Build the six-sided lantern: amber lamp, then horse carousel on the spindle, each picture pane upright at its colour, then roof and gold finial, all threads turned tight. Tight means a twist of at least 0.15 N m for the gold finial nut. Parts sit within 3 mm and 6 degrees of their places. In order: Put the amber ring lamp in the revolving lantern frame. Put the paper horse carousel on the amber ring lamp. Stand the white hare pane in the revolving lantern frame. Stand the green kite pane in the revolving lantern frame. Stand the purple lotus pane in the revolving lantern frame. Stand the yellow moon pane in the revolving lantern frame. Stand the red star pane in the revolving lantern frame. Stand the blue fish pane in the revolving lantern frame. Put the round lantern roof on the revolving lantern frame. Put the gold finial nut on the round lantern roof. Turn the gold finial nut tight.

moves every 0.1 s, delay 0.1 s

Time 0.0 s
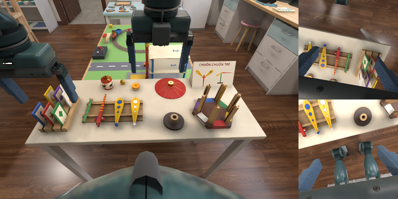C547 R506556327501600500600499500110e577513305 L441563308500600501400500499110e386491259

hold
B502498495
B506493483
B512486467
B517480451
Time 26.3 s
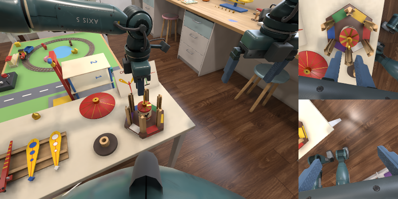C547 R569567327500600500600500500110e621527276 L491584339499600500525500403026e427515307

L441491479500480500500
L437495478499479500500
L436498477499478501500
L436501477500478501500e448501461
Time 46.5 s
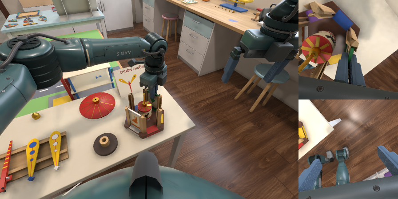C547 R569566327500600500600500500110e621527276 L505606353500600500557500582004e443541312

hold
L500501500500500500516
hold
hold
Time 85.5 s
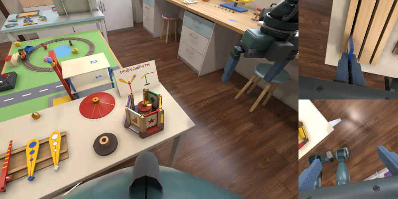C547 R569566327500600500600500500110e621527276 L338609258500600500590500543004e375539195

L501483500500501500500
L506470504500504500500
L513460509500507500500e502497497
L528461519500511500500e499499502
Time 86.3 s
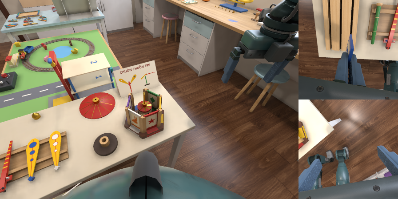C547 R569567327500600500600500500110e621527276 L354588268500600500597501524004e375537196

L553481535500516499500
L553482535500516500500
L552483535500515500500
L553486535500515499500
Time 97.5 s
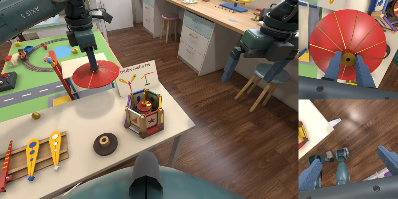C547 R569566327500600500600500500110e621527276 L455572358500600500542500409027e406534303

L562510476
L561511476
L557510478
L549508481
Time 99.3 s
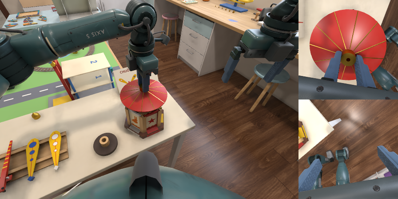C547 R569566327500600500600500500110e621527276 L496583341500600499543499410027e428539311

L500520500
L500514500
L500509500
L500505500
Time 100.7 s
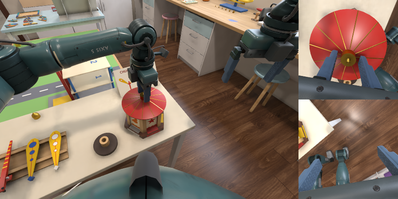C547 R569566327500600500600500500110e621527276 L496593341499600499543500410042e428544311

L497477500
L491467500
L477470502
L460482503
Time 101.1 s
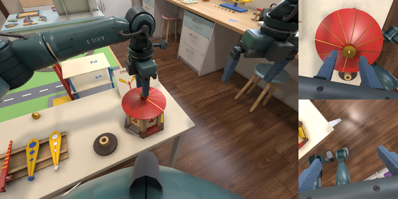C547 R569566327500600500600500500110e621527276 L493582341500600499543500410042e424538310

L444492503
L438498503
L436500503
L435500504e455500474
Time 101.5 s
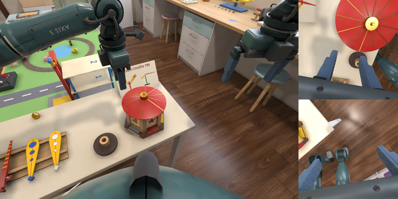C547 R569566327500600500600500500110e621527276 L470579342500600499543500410042e405538303

L436500504e460498473
L435500504
L436501503
L435501503
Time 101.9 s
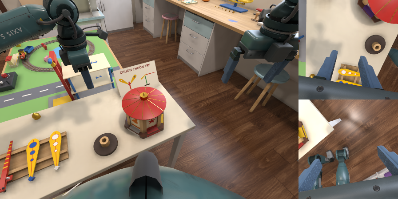C547 R569567327500600500600500500110e621527276 L443579344500600499543499410042e389538291

L436506503
L436512504
L439520503
L443527503
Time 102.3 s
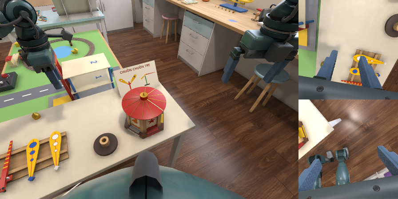C547 R569567327500600500600500500110e621527276 L416583346500600499543499410042e379540280

L446534503
L449539503
L451542502
L452542502501500500500
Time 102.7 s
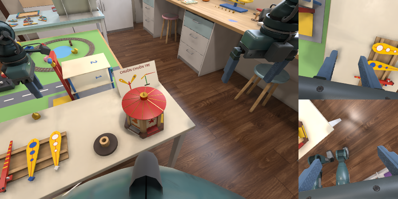C547 R569567327500600500600500500110e621527276 L394598347500600499543499410042e376545275

L454541502
L457538502
L467530502
L479519501
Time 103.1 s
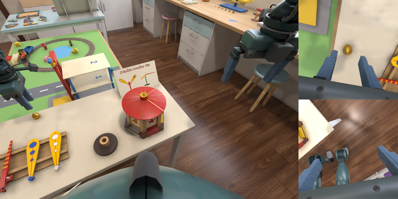C547 R569566327500600500600500500110e621527276 L377613348500600500543499410042e376549274

L489510501
L495504501
hold
hold
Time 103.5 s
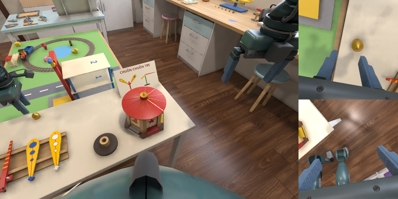C547 R569567327500600500600500500110e621527276 L370618349500600500543500410042e377551275

L507503497
L513509493
L513518493
L509523495e500504499
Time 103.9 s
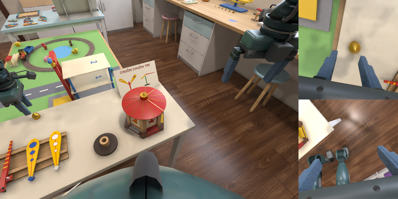C547 R569567327500600500600500500110e621527276 L373620348500600500543500410042e376551274

L506522498
L503516499
L500509499
hold
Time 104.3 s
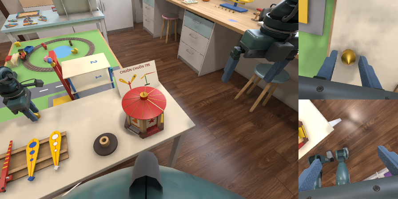C547 R569566327500600500600500500110e621527276 L376629346500600500543500410042e377553274

L500500500
hold
L500499500500500500477
hold
hold
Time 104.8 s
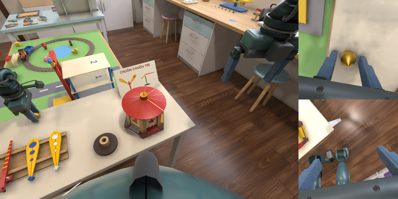C547 R569566327500600500600500500110e621527276 L375629346500600500543500410039e377553274

hold
hold
hold
L500499500
L502492501500497500500
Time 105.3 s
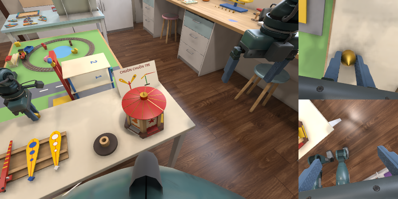C547 R569566327500600500600500500110e621527276 L375629346500600500543500410027e377553274

L506482501500493500500
L520471500500483501500
L536464499500474501500
L549464498500469500500
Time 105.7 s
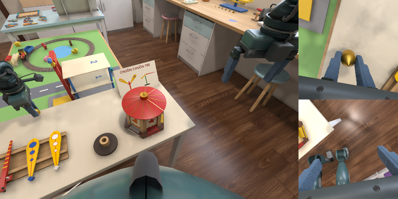C547 R569566327500600500600500500110e621527276 L381620346499600500558500418027e376551273

L557467498500466500500
L562470498500465500500
L562472498500465500500
L562473498500465499500e512493520
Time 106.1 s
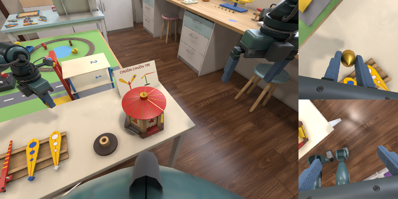C547 R569566327500600500600500500110e621527276 L405606345499600500589501454027e376548275

L562472498500465499500
L562471498500464500500
L562472498500465500500
L562475499500465500500
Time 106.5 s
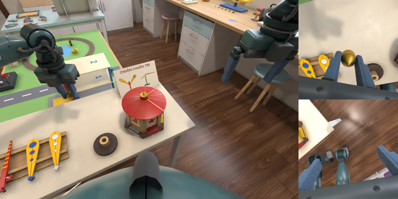C547 R569566327500600500600500500110e621527276 L431594343499600500600501504027e382545284

L563478498500465500500
L565481498500465500500
L567486498500465500500
L567492498500465500500e544495528
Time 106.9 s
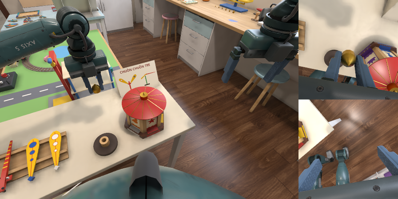C547 R569566327500600500600500500110e621527276 L461585342499600500583501556027e400542300

L567496497500465500500e548493526
L563499498500466500500e548497521
L559500498501469499500
L547500498501476499500
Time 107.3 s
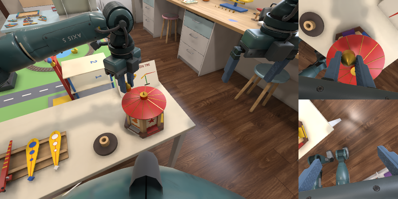C547 R569566328500600500600500500110e621527276 L488584341499600500548500588027e421541309

L531500498500484500500
L514500500500492500500
hold
hold
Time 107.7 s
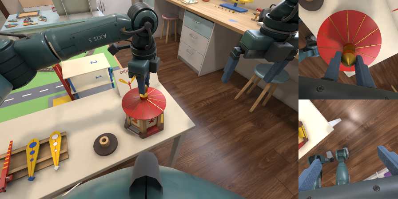C547 R569567327500600500600500500110e621527276 L496584340500600500534500594027e428541311

L500500500
L500500500500499500500
L499503501500496500500
L498506501500493499500
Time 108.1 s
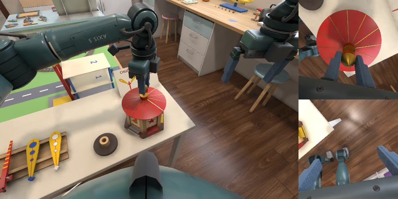C547 R569566327500600500600500500110e621527276 L496584340500600500533500594027e428541311

L499507501500489499500
L500507500500486500500
L501507500500484500500
L500507500500484500500
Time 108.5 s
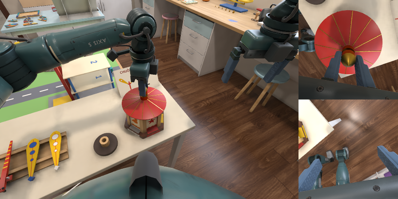C547 R569566327500600500600500500110e621527276 L496588341501600500514500599027e427543311

L499506500500483500500
L500504500500484500500
L499503499500489500500
hold
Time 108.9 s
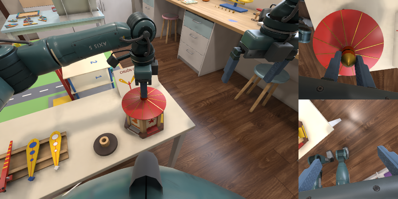C547 R569566327500600500600500500110e621527276 L496589341501600501493499600027e427544311

hold
L499502499499523501500
L499502499499546501500
L499502499500558500500
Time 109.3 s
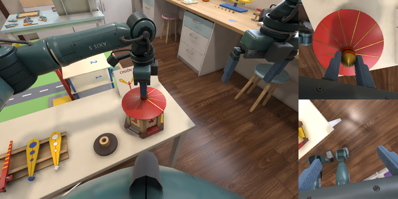C547 R569567327500600500600500500110e621527276 L496589341501600500513500599027e427544311

L499502499500559500500
L499502499500559500500
L499502499500559500500
L499502500500559500500
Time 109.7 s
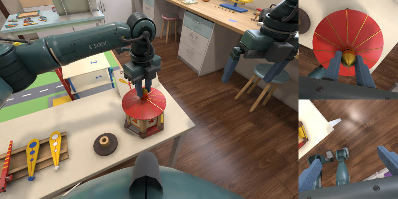C547 R569567327500600500600500500110e621527276 L496589341501600500582499558027e427543311

L499502500500559500500
L499502500500559500500
L499502500500560499500
L499502500500559499500
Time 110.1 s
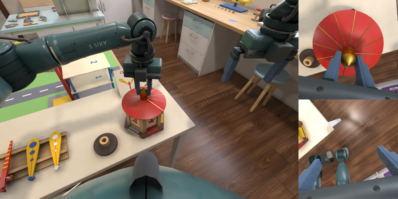C547 R569566327500600500600500500110e621527276 L496589341500600500598500478027e427542311

L499502500501559499500
L499502500501559500500
L500502500500559500500
L500502500500559500500
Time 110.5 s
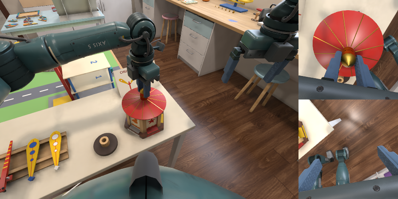C547 R569566327500600500600500500110e621527276 L496589341501600500539500408027e427542311

L500502500500558500500
L500502500500558500500
L500502500500560500500
L500502500500560500500
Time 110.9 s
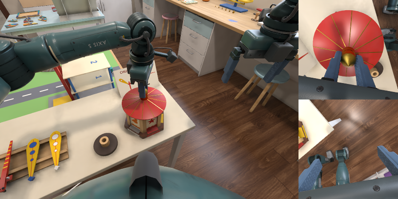C547 R569566327500600500600500500110e621527276 L496589341500600500469500405027e427541311

L500502500500559499500
L500502500500559499500
L500502499500559499500
L500502499500559500500
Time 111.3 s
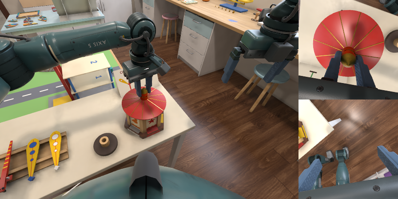C547 R569566327500600500600500500110e621527276 L496589341501600500409501460027e427541311

L500502499500559500500
L500502499500560500500
L500502499500559500500
L500502499500559499500
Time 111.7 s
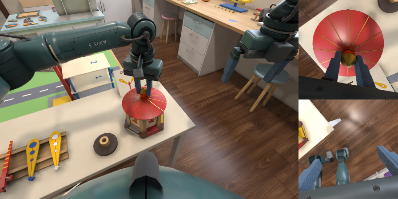C547 R569566327500600500600500500110e621527276 L496589341500600500413500550027e427540311

L500502499500555499500
L500502499500535500500
L500502499500514500500
L500502499500504500500
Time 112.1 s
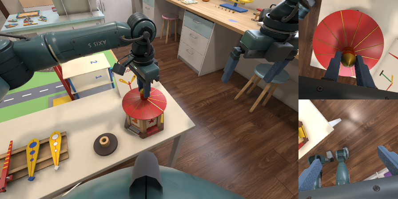C547 R569566327500600500600500500110e621527276 L496589341501600500449500586027e427540311

hold
hold
L499502499500501500510
L499502499500501500508
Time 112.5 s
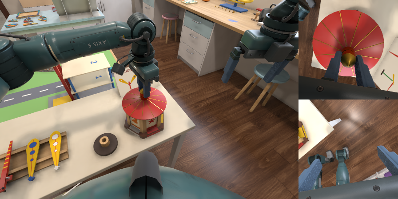C547 R569566327500600500600500500110e621527276 L496589341501600500450500587030e427540311

L500501500
L501500500500500500500
L500500500500496500500
L500500500499477500500
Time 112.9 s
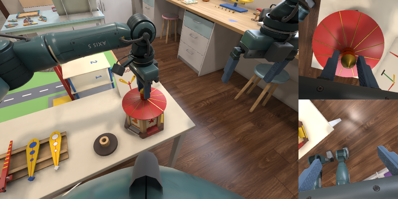C547 R569566327500600500600500500110e621527276 L496590341501600500450500587035e427541311

L500499500499456500500
L500499500500445501500
L500499500500442501500
L500499500500443500500
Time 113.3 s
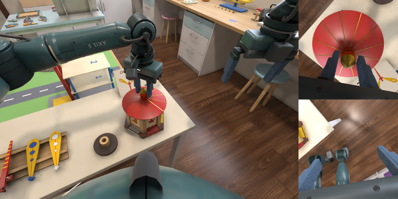C547 R569566327500600500600500500110e621527276 L496590341500600500409500541035e427541311

L500499500500442500500
L500500500499441500500
L500500500499442500500
L500500500500442500500
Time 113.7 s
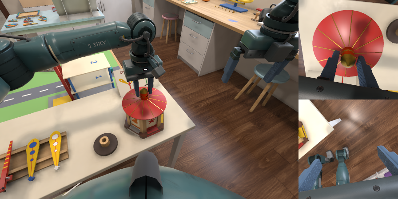C547 R569566327500600500600500500110e621527276 L496589341501600500413501450035e427541311

L499499500500443501500
L500500500500442501500
L500500500500442500500
L500500500500442500500
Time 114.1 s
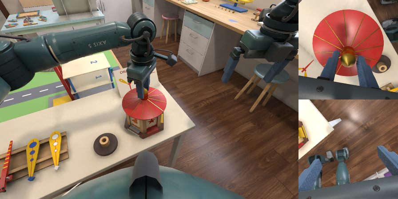C547 R569566327500600500600500500110e621527276 L496589341500600500468500405035e427541311

L499500500500442500500
L500500500500443500500
L500500500499442500500
L500500500499442500500
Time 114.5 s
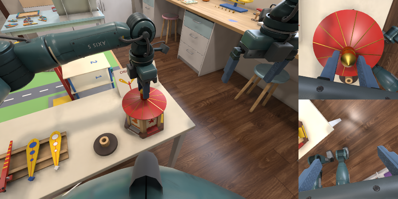C547 R569566327500600500600500500110e621527276 L496589341501600500558500418035e427542311

L500500500500442501500
L500500499500442501500
L501500499500442500500
L500500500500443500500
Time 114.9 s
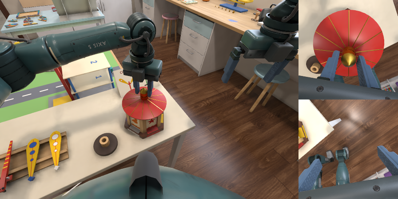C547 R569566327500600500600500500110e621527276 L496589341501600500598499479035e427542311

L500500500499443500500
L500500500499442501500
L500500500499442501500
L501500500500442500500
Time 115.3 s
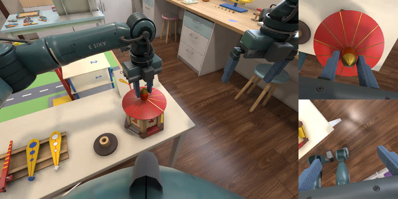C547 R569566327500600500600500500110e621527276 L496589341500600500581500558035e427543311

L501500500500443500500
L500500500500442500500
L500500501500446501500
L500500501500465500500
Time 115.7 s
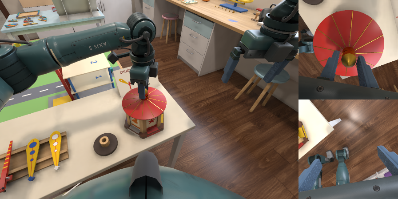C547 R569566327500600500600500500110e621527276 L496589341501600500513500599035e427544311

L500500500500486500500
hold
hold
L500500500500500500484
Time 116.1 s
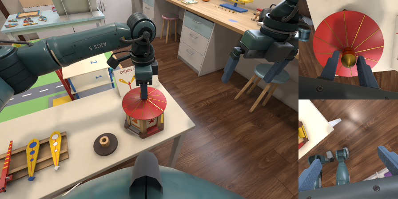C547 R569566327500600500600500500110e621527276 L496589341501600500491500600035e427544311

hold
hold
hold
L500500499499504500500
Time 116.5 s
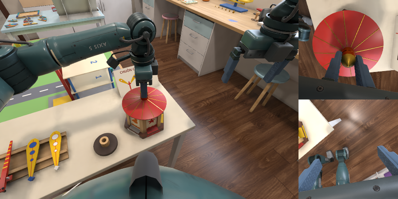C547 R569566327500600500600500500110e621527276 L496589341501600501491499600026e427544310

L500501499500524500500
L500501499500545500504
L500502499500555500500
L500502499500558500500
